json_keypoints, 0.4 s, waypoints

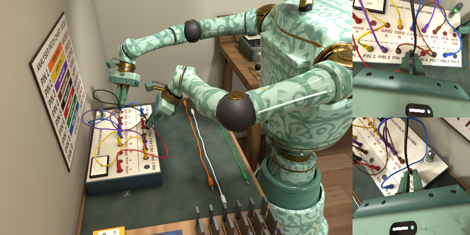R 680 -152 113, 30 53 -80, 87 -49 0, 10. L 577 6 113, 61 -9 -79, -13 -99 2, 10. Base. Camera 576 848 699, -9 -82 -56, -99 15 -6
{"right": {"points": [643.9, -214.6, 208.3, 666.8, -144.1, 112.8, 693.2, -159.1, 112.8]}, "left": {"points": [504.1, 17.8, 207.1, 575.0, -8.5, 112.8, 579.1, 21.5, 112.3]}, "base": [0.0, 0.0, 0.000]}

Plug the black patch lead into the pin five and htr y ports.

{"right": {"points": [644.3, -208.4, 199.1, 672.4, -138.7, 105.0, 689.9, -148.7, 105.0]}, "left": {"points": [511.9, 15.7, 199.2, 583.5, -5.6, 104.7, 586.2, 14.3, 104.4]}}
